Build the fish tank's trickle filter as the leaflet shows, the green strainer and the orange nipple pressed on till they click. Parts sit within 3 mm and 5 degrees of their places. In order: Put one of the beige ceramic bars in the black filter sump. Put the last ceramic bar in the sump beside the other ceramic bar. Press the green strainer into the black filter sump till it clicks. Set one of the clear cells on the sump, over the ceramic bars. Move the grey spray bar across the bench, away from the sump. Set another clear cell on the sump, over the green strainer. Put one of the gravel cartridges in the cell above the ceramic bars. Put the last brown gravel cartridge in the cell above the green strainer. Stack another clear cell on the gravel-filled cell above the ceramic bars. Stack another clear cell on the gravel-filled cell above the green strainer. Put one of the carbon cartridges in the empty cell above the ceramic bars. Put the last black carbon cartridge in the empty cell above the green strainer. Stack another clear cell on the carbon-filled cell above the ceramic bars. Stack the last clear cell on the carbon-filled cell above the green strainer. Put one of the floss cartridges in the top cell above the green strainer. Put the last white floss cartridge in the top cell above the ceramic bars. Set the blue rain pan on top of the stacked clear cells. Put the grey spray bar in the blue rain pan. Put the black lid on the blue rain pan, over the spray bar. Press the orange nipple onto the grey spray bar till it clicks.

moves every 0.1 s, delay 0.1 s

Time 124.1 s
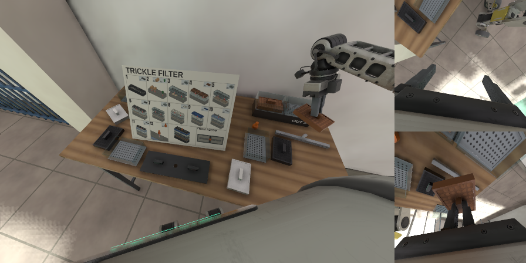C554 R613589336525587457586500551011e615534289 L392558261500600500525500403110e379511191 E485554

R510500517500482500500
R510500517500482500500
R511500518500483500500
R511501518501483500500
R510501518501482500500
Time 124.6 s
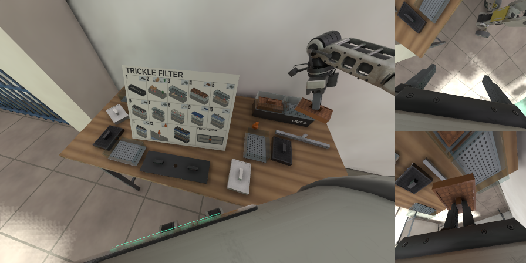C554 R619589345538587467564501577011e613535293 L392558261500600500525500403110e379511191 E485554

R509501518500482499500
R509501518500482499500
R509502517500483500500
R508501515500486500500
R505501510500490500500
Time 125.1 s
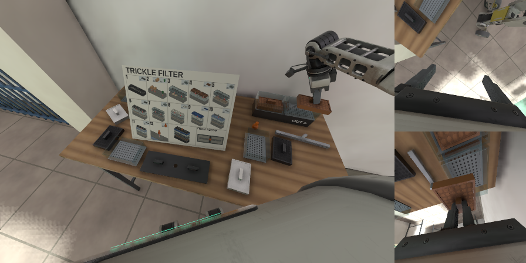C554 R624590355547586482536500593011e612535294 L392558261500600500525500403110e379511191 E485554

R502501506501494500500
R501500502501497500500
R501499501
hold
hold
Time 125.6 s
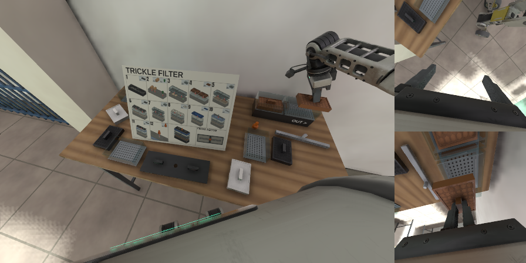C554 R625590357548587486528500596011e612535294 L392558261500600500525500403110e379511191 E485554

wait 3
R498503506
R497506511
R496509514499500500500
R497512513
R498518508
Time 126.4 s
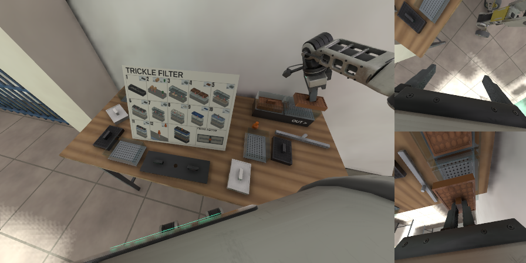C554 R625593361548587486528500596011e608536298 L392558261500600500525500403110e379511191 E485554

R500524502
R501523500
R500519500
R499514500
R499511500
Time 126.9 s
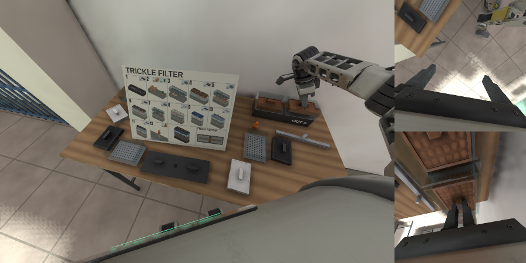C554 R624604363548587485528501596011e604541301 L392558261500600500525500403110e379511191 E485554

R500507500
R500504500
R500502500
hold
hold
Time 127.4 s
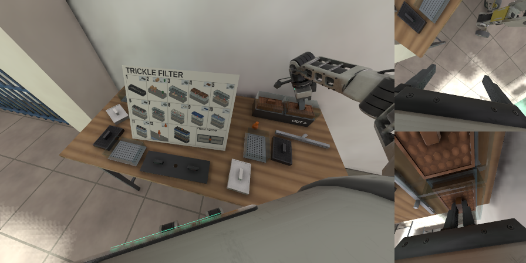C554 R624607364548587486528500596011e603542302 L392558261500600500525500403110e379511191 E485554

R500501500500500500525
hold
hold
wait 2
R500496500
R500491500
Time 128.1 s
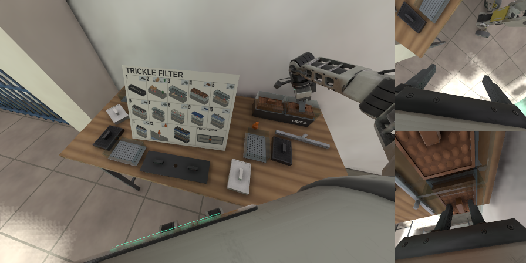C554 R624607363548587486528500596036e603542301 L392558261500600500525500403110e379511191 E485554

R500482498
R499475495500500501500
R499471487500500502500
R497473477501500503500
R496480466502500505500
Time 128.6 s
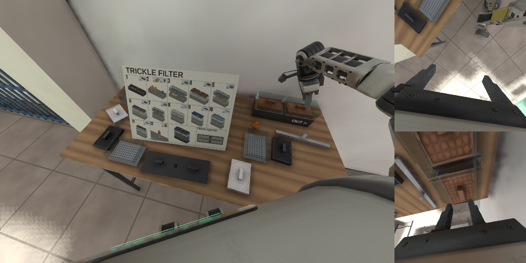C554 R624597361547587486528500596036e608538298 L392558261500600500525500403110e379511191 E485554

R496487458501500506500
R495491455501500507500
R494493453501500507500
R494495451501500508500
R494497449502500508500
